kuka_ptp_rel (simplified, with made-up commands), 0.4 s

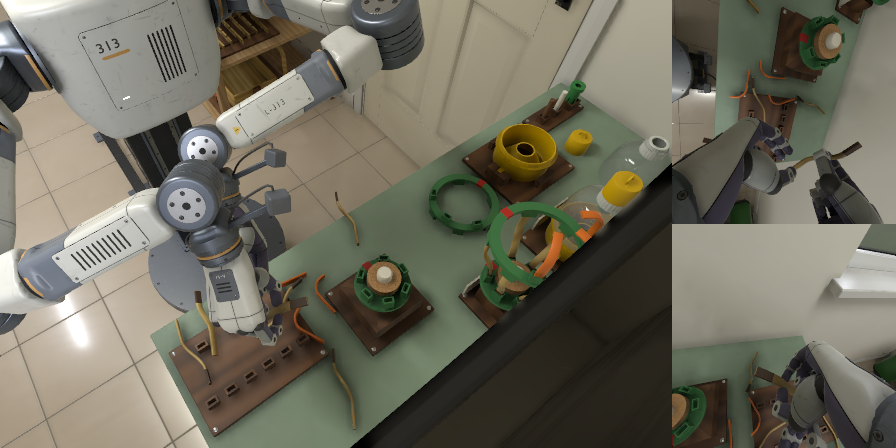R joints 74 26 -66 104 -135 99 -72, 595 -52 185, 11 38 -92, 81 -57 -14, 3, tips 17 32 107, 19 55 108, 7 44 67, -10 41 60, -21 40 54. L joints 100 14 -107 117 47 -72 -109, 531 -70 171, 81 -54 -21, 0 -36 93, 17, tips 15 -31 124, 24 -62 125, 6 -63 125, -10 -40 66, -22 -39 59. Torso joints 636. Base. Camera 836 -132 812, -43 32 -85, 60 80 0

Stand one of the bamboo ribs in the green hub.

R: PTP_REL {A1 0.02, A2 -0.06, A3 -0.03, A4 -0.03, A5 -0.02, A6 0.03, A7 0.02}
R: GRIP(0.0)
L: PTP_REL {A1 -1.87, A2 -6.33, A3 -0.89, A4 -6.18, A5 -2.71, A6 -5.35, A7 5.48}
